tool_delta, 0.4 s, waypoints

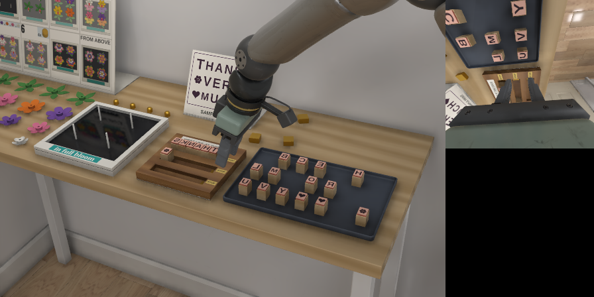R -18 630 947, -27 95 14, -45 0 -89, 35. Base. Camera 705, -2 55 84, 100 4 0

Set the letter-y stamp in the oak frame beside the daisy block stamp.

R620512474500501499500 B500500500
